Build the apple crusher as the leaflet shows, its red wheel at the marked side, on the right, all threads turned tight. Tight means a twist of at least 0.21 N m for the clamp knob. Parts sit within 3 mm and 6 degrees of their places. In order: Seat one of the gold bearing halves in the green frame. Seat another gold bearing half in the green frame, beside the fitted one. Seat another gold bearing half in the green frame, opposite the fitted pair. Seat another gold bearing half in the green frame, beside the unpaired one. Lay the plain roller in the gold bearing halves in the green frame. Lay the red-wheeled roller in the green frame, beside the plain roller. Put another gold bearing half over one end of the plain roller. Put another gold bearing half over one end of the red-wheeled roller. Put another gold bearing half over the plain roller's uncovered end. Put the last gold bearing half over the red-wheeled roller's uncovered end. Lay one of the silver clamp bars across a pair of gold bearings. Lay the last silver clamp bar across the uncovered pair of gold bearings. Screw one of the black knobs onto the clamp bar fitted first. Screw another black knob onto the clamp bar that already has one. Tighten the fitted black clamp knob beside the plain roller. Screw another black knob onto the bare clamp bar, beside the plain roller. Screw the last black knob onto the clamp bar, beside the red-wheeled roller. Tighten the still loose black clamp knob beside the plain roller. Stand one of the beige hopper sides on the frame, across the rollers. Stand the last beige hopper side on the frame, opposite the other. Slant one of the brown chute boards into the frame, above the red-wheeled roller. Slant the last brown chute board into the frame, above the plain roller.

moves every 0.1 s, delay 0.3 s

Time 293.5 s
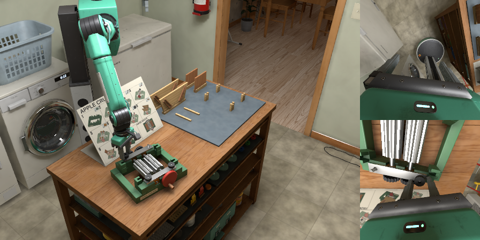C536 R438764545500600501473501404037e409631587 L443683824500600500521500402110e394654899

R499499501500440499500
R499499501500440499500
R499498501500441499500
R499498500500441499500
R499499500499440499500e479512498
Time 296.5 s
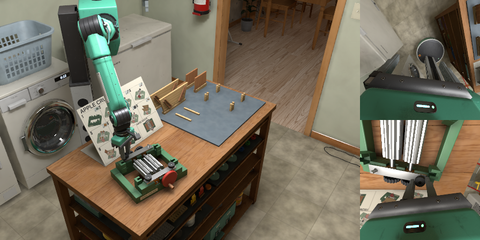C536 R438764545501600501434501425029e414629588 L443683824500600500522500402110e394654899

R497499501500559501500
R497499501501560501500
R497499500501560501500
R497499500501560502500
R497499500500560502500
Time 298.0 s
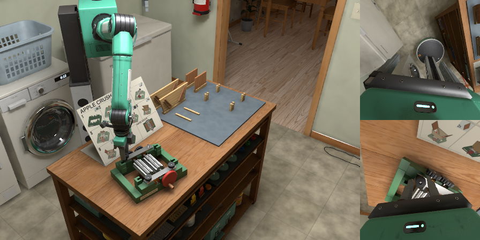C536 R438764545500600500518500598038e440630594 L443683824500600500521500402110e394654899

hold
R499499500500476500500
R499499500500452499500
R499499501500441499500
R499499501500439499500
R499499501500440500500
R500499501500440500500
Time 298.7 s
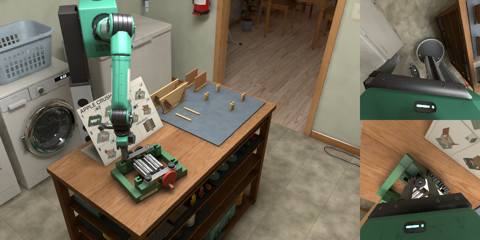C536 R438764545501600500474500597038e435629593 L443683824500600500521500402110e394654899

R499499501500441499500
R499499500500441499500
R499498500500440499500e476501494
R499498500500440499500
R499499501500440499500
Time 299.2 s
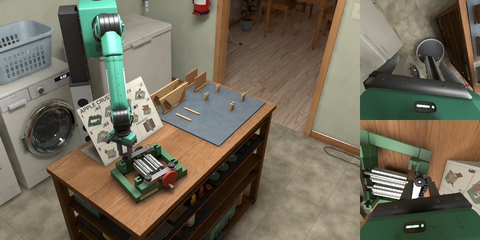C536 R438764545500600501402500522038e424629590 L443683824500600500521500402110e394654899

R499499501500440499500
R499499501500440499500
R499498501500441499500
R499499501500441499500
R499499501500441499500
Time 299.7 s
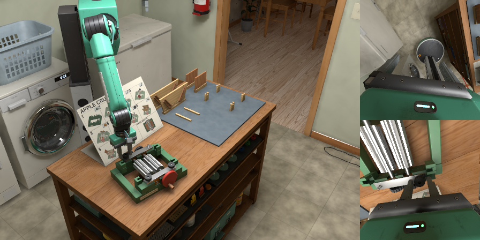C536 R438764545500600501436501423038e412630587 L443683824500600500521500402110e394654899

R500499500500440499500
R499498500500440499500
R499499501500441499500
R499499501500441499500
R499499501500439499500
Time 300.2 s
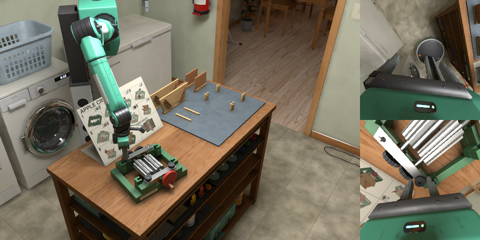C536 R438764545500600501538501408038e401634585 L443683824500600500521500402110e394654899

R499498500499440499500
R500498501499440499500
R499499501500440499500e481512499
R499499501500440499500
R499499500500444500480
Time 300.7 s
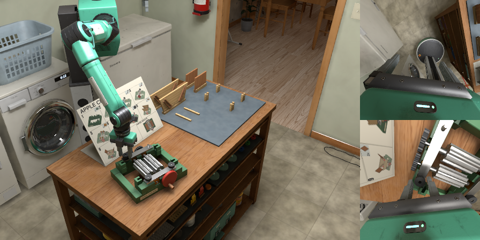C536 R438764545501600500600499490038e392638584 L443683824500600500521500402110e394654899

R499499500500465500500
R499499500500487500500
hold
R499499500500504500500
R499499500500524500500
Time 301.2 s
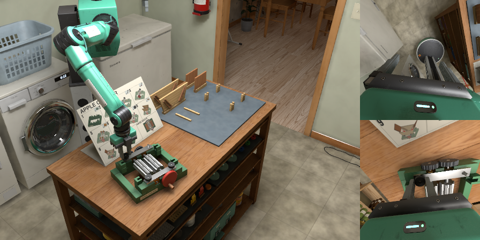C536 R438764545500600501573499569029e386643584 L443683824500600500521500402110e394654899

R499499500500546500500
R499499500500558500500e513490501
R499499500500560501500
R499499501500560501500
R499499501500560501500
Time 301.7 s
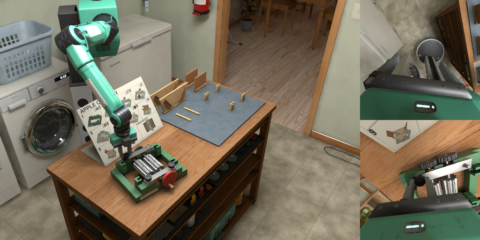C536 R438764545501600501595499532029e390640584 L443683824500600500521500402110e394654899

R499499501500560501500
R499499500500560501500
R499499500500559501500e518493502
R499499500500560501500
R499499500500560501500
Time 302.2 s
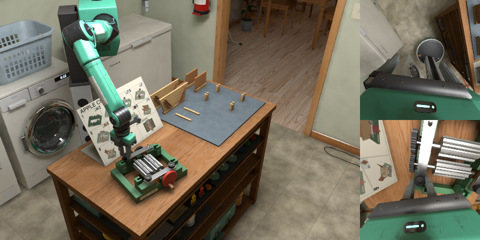C536 R438764545501600501572500430029e399634585 L443683824500600500521500402110e394654899

R499499500500560501500
R499500500500560501500
R499500500500560501500
R499500499500559501500
R499500499500560501500
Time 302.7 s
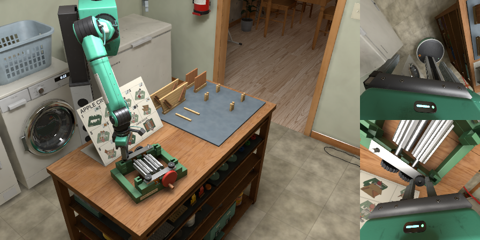C536 R438764545500600500472500404029e410631587 L443683824500600500521500402110e394654899

R498500499500560501500
R498500499500560501500
R498500499499560501500
R498500499499560501500
R498500499500559501500
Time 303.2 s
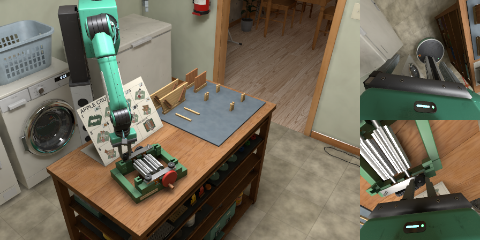C536 R438764546501600501402501480028e421629589 L443683824500600500522500402110e394654899

R497500499500560501500
R497500499500559502500
R497500499500560502500e521502506
R497499499500560501500
R496499499500556501510
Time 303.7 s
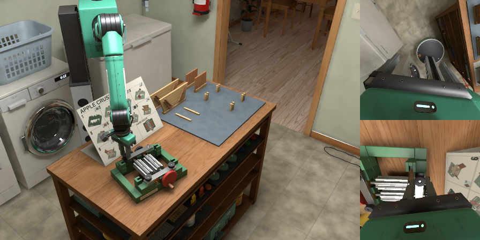C536 R439764545501600500437501577028e432629592 L443683824500600500522500402110e394654899

R496499499500535501509
R498500500501514500500
R499499501
hold
hold
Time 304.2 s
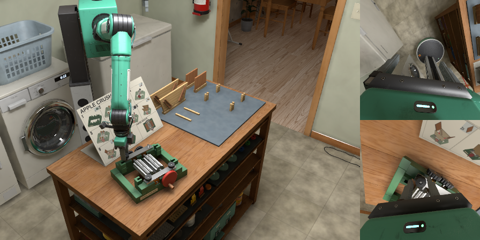C536 R438764545500600500517500599037e439630594 L443683824500600500521500402110e394654899

hold
R500489502500499500500
R501479504500497500500
R505477512500490500500
R509483524500482500500
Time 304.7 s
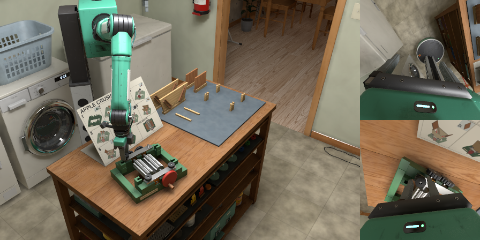C536 R438763545501600501517499598037e439629594 L443683824500600500521500402110e394654899

R516490537500471500500
R521495547501462500500
R526497555501455500500
R526497555501455500500
R516498536501471500500e501491507
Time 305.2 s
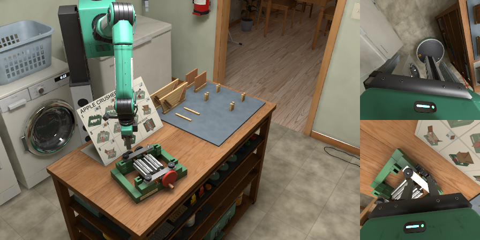C536 R445756559500600501477499597037e440618601 L443683824500600500521500402110e394654899

R505499514501489500500e492497498
Re487500494
Re488501494
Re488501494
Re488501494
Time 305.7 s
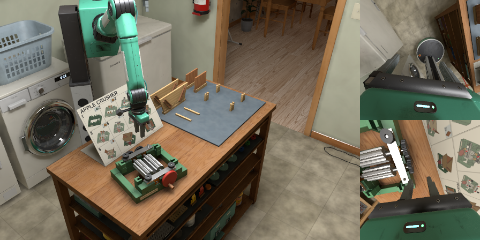C536 R453755574499600502438498579037e438614603 L443683824500600500521500402110e394654899

Re488501494
Re488501494
R499499501e487501494
Re487502494
Re487503495
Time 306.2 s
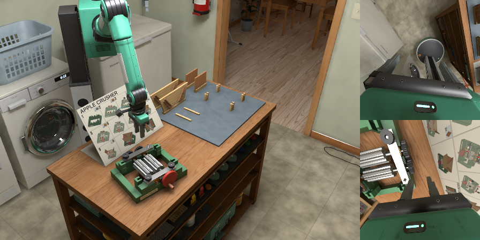C536 R453755574499600502439498579037e431614600 L443683824500600500521500402110e394654899

Re486503495
Re485503494
Re485503493
Re484504493
R499499501e483505494
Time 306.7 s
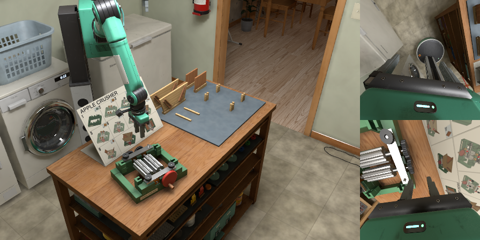C536 R453755574499600502439498579037e424615597 L443683824500600500521500402110e394654899

R499499501e483506494
Re482507493
Re481508493
R499499500500499499500e481509493
Re480510493
